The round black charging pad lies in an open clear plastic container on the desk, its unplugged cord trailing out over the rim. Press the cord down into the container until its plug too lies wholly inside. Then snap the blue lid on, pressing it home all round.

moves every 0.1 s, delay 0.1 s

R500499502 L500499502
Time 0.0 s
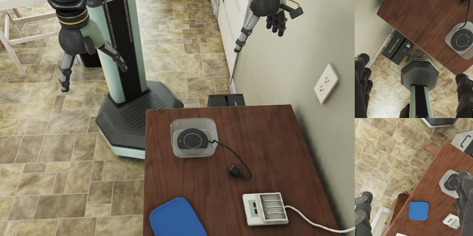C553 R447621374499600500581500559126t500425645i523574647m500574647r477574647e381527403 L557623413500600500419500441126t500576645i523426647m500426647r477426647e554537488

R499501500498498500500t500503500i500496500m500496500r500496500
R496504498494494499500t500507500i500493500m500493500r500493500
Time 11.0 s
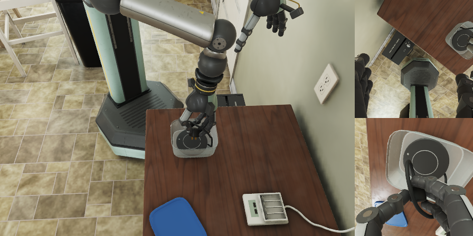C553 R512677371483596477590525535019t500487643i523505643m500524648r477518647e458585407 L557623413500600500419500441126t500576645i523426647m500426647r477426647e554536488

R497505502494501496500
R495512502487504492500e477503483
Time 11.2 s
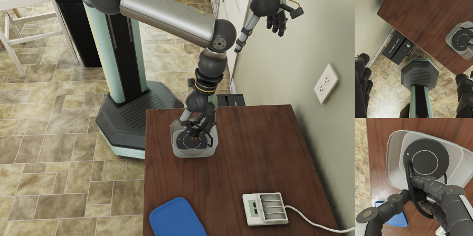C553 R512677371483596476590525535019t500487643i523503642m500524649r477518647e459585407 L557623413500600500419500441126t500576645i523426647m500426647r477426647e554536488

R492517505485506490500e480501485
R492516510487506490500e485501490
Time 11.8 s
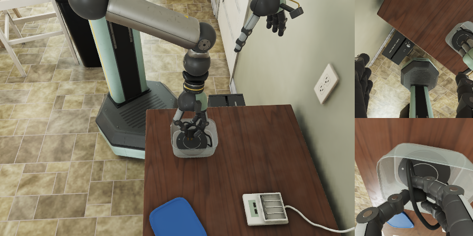C553 R508686377492595469596516524019t500487643i523502642m500524649r477518647e449584400 L557623413500600500419500441126t500576645i523426647m500426647r477426647e554537488

R495513499t500515493i500502501m500480494r500487495
R495512497t500512495i500504502m500482495r500489496
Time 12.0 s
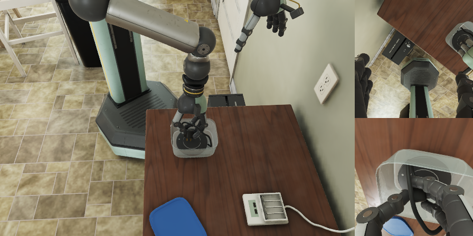C553 R508689377491596473596516525019t500487643i523502642m500524649r477518647e449585400 L557623413500600500419500441126t500576645i523426647m500426647r477426647e554537488

R497507498
Rt500513495i500502501
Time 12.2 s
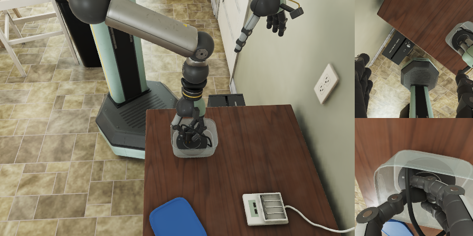C553 R507692376491596473596516525019t500487643i523505643m500524649r477518647e449587400 L557623413500600500419500441126t500576645i523426647m500426647r477426647e554537488

R499501501t500515493i500500499m500480493r500487495
Rt500517492i500498499m500479493r500486495
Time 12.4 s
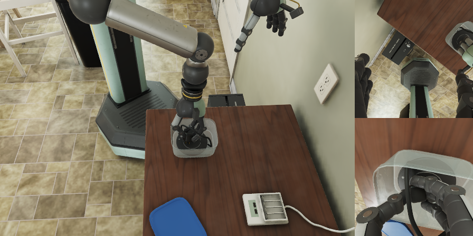C553 R507692376491596473596516525020t500487643i523505644m500524649r477518647e449587400 L557623413500600500419500441126t500576645i523426647m500426647r477426647e554537488

Rt500519491i500497499m500478493r500485494
R498500501503498501500
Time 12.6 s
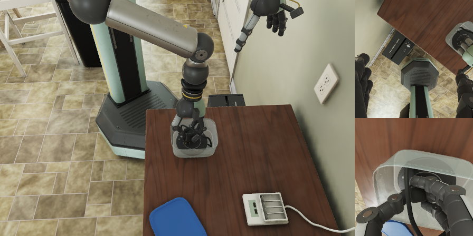C553 R507692376491596473596516525019t500487643i523505643m500524648r477517647e449587400 L557623413500600500419500441126t500576645i523426647m500426647r477426647e554537488

R497499501509494503500
R497498500513491504500
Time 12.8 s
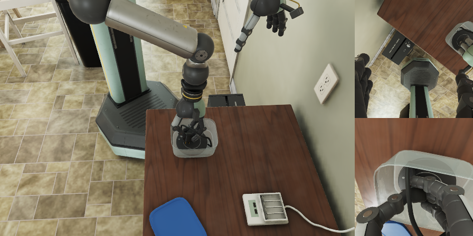C553 R506692376490597478594516530019t500487643i523503642m500524649r477518647e449587401 L557623413500600500419500441126t500576645i523426647m500426647r477426647e554537488

R497498501515490504500
R497498501515490503500
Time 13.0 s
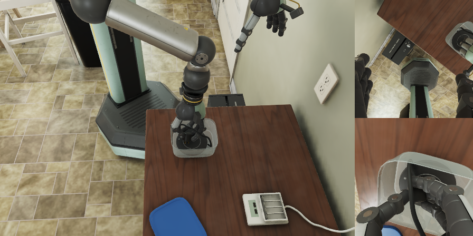C553 R506692376489598486592515536019t500487643i523503642m500524649r477518647e450587401 L557623413500600500419500441126t500576645i523426647m500426647r477426647e554537488

R497498501515490503500t500513495i500504501m500481494r500488496
R496499501514491502500t500511495m500482494r500489496
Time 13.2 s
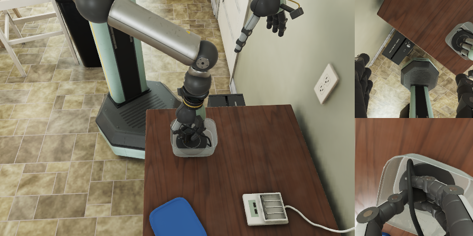C553 R505692376487599496589513544019t500487643i523503642m500524649r477518647e452588402 L557623413500600500419500441126t500576645i523426647m500426647r477426647e554537488

R495500502514492502500t500513494i500503501m500481494r500488496e531512530
R497498501511493501500t500514494e532515534
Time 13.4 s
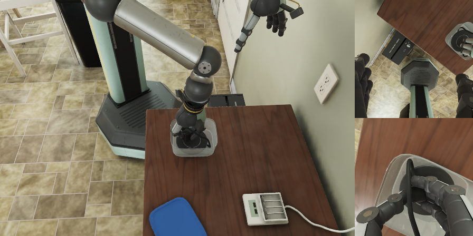C553 R505692377486599506585509551020t500486643i523506643m500524649r477517647e456589406 L557623413500600500419500441126t500576645i523426647m500426647r477426647e554537488

Rm500482495r500489496
R499497502t500513495
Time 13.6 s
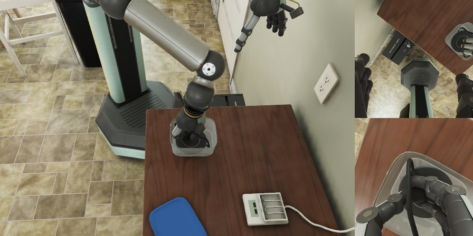C553 R505692376485598513583506556020t500486643i523506643m500524649r477517647e463592412 L557623413500600500419500441126t500576645i523426647m500426647r477426647e554537488

hold
hold
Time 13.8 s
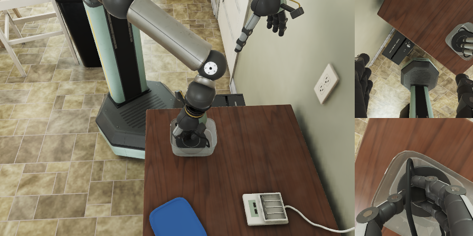C553 R505692376485598513583506556020t500486644i523506643m500524649r477517647e464592414 L557623413500600500419500441126t500576645i523426647m500426647r477426647e554537488

Rt500507497m500490497r500494498
R497499503t500501500m500499500r500499500
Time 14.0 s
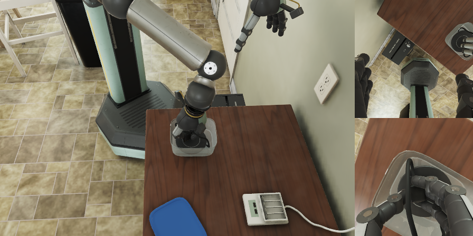C553 R505692376485598513583506556020t500486644i523506643m500524649r477517647e464592414 L557623413500600500419500441126t500576645i523426647m500426647r477426647e554537488

Rt500499500m500501500r500501500
Ri500501500m500501500r500501500
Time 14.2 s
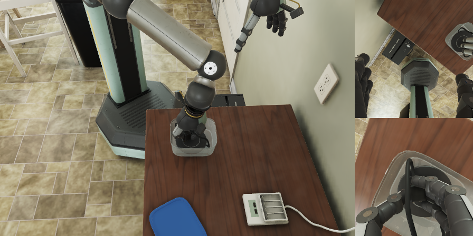C553 R505692376485598513583506556022t500485644i523506643m500525649r477518648e464592414 L557623413500600500419500441126t500576645i523426647m500426647r477426647e554537488

Ri500502500r500501499
Rt500499499i500503500m500501499r500502499
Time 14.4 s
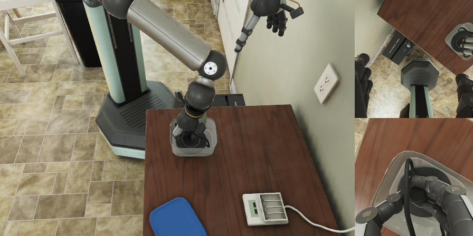C553 R505692376485598512583506556024t500484644i523506643m500526649r477518648e464592414 L557623413500600500419500441126t500576645i523426647m500426647r477426647e554537488

Rt500496499i500505500m500504499r500505500
Rt500489500i500514502m500505498r500507500
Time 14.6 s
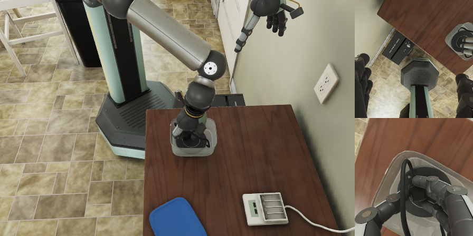C553 R505692376485598512583506556025t500484644i523508643m500527649r477519647e464592414 L557623413500600500419500441126t500576645i523426647m500426647r477426647e554537488

Rt500486501i500517503m500505498r500508500
Rt500490502i500515503m500501499
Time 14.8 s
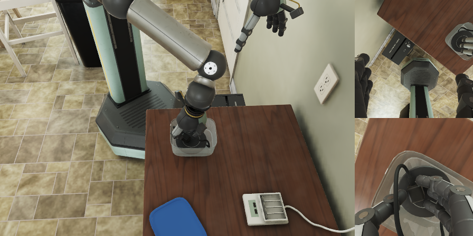C553 R505692376485598512583506556033t500478644i523515644m500530648r477524647e464592414 L557623413500600500419500441126t500576645i523426647m500426647r477426647e554537488

Rt500494501m500499500
Rm500497500
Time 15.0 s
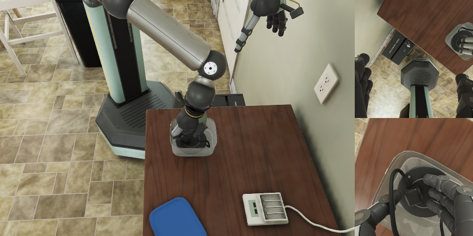C553 R505692376485598512583506556041t500471645i523525647m500530647r477528647e464592414 L557623413500600500419500441126t500576645i523426647m500426647r477426647e554537488

Ri500502500
hold
Ri500501500
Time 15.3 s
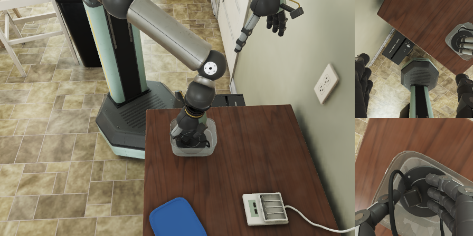C553 R505692376485598512583506556040t500470645i523527647m500528647r477528647e464592414 L557623413500600500419500441126t500576645i523426647m500426647r477426647e554537488

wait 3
R495489502e493489490
R494479501499500500500e485477481
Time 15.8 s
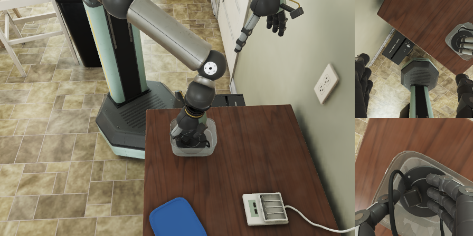C553 R505692376485598512583506556040t500470645i523527647m500528647r477528647e464592414 L557623413500600500419500441126t500576645i523426647m500426647r477426647e554537488

R494470500498500499500
R493467502498501499500
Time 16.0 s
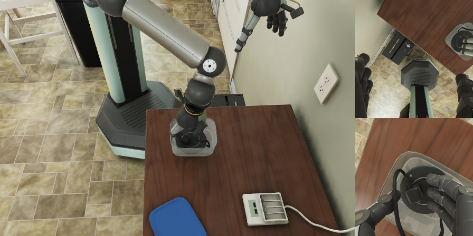C553 R505688376485598512583506556040t500470645i523527647m500528647r477528647e460587409 L557623413500600500419500441126t500576645i523426647m500426647r477426647e554537488

R493465502495502496500
R494465502490502493500
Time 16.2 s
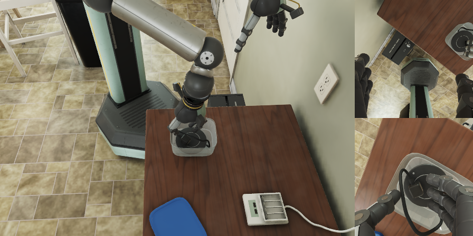C553 R504679376486599509584507555040t500470645i523527647m500528647r477528647e450577400 L557623413500600500419500441126t500576645i523426647m500426647r477426647e554537488

R495467494483504489500
R496471483480505486500
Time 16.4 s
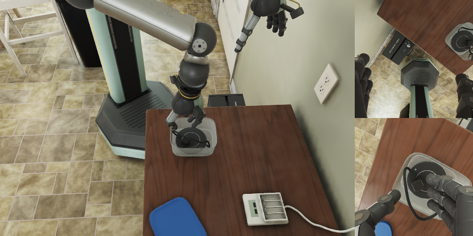C553 R503672375493600500585506552040t500470645i523527647m500528647r477528647e439572394 L557623413500600500419500441126t500576645i523426647m500426647r477426647e554537488

R497479464482504487500
R497489446486503489500
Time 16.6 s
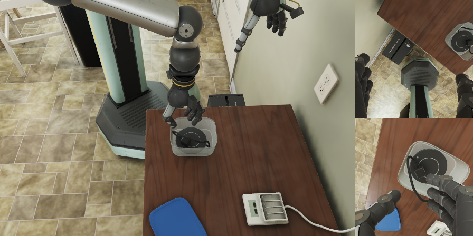C553 R503667371501599487587505549040t500470645i523527647m500528647r477528647e434570392 L557623413500600500419500441126t500576645i523426647m500426647r477426647e554537488

R496497437487503490500
R496503435486504490500
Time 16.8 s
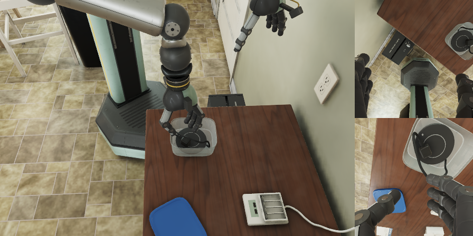C553 R502664360509597477589503546040t500470645i523527647m500528647r477528647e428569390 L557622413500600500419500441126t500576645i523426647m500426647r477426647e554537488

R496511437486503489500
R495519440486503489500
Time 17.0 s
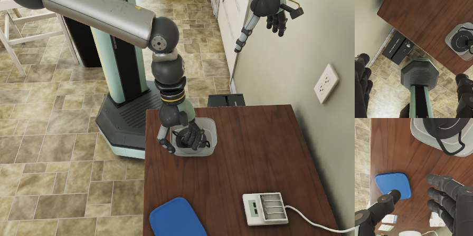C553 R502665345515593467590501543040t500470645i523527647m500528647r477528647e424571389 L557623413500600500419500441126t500576645i523426647m500426647r477426647e554537488

R495527442486503488500e494527499
R497532446486502488500
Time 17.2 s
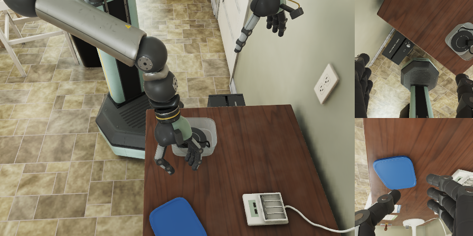C553 R501669332521588457591498541040t500470645i523527647m500528647r477528647e421575388 L557623413500600500419500441126t500576645i523426647m500426647r477426647e554537488

R497532450487502490500
R498527459489502491500
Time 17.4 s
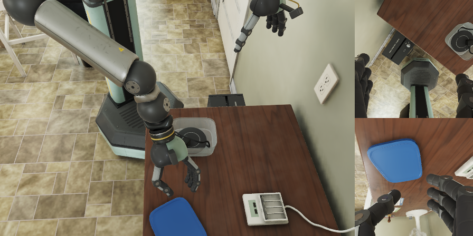C553 R500675319527581449592494539040t500470645i523527647m500528647r477528647e421581388 L557623413500600500419500441126t500576645i523426647m500426647r477426647e554537488

R498520470492501493500
R499513482494500495500
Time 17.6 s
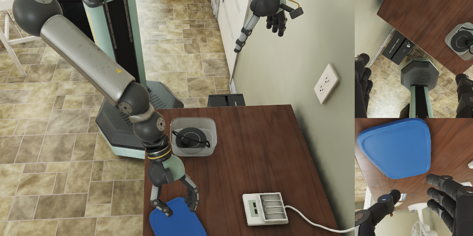C553 R500681309531575442592491538040t500470645i523527647m500528647r477528647e422589389 L557623413500600500419500441126t500576645i523426647m500426647r477426647e554537488

R500506492
hold
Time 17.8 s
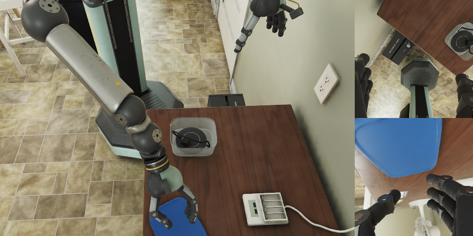C553 R499685304534571438592489538040t500470645i523527647m500528647r477528647e424594391 L557623413500600500419500441126t500576645i523426647m500426647r477426647e554537488

hold
hold
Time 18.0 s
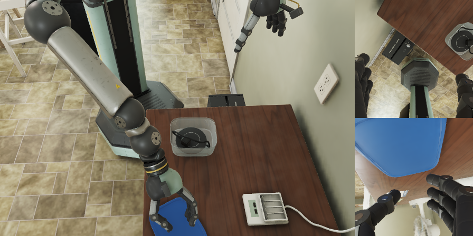C553 R500685304534571438592489538040t500470645i523527647m500528647r477528647e424594391 L557623413500600500419500441126t500576645i523426647m500426647r477426647e554537488

Ri500501500
Rt500489502i500512502m500511502r500511502
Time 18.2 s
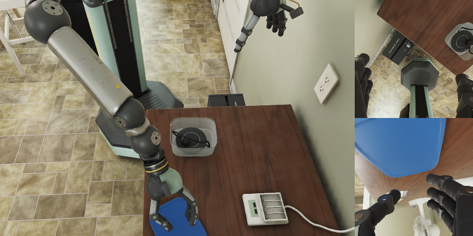C553 R500685304534571438592489538040t500470645i523528647m500528647r477528647e424594391 L557623413500600500419500441126t500576645i523426647m500426647r477426647e554537488

Rt500463500i500537500m500536500r500536500
Rt500441489i500559490m500559490r500559490
